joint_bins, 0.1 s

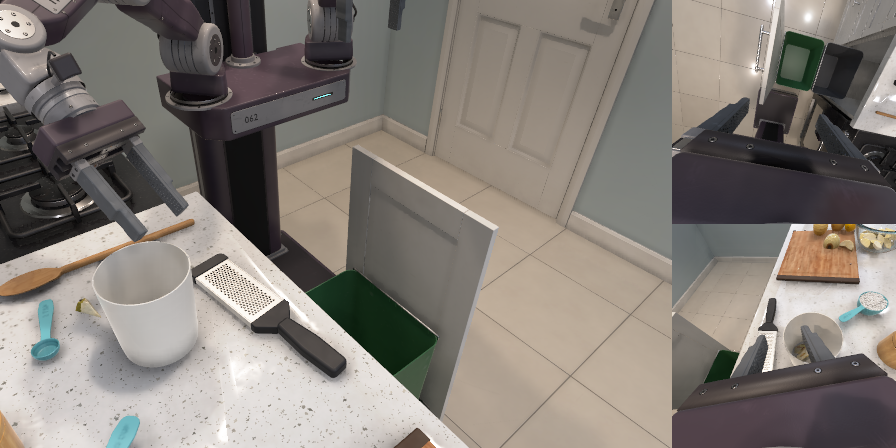R joints 50 43 61 52 64 -92, 556 -490 1075, 73 23 -64, 35 -93 7, 56. L joints -29 32 35 0 113 29, 407 -6 1181, 0 0 -100, 0 -100 0, 110. Torso joints 620. Camera 1060 -640 1442, -60 52 -61, 64 77 3

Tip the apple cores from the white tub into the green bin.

126 133 129 131 123 124 130 128 128 128 128 128 128 255 128
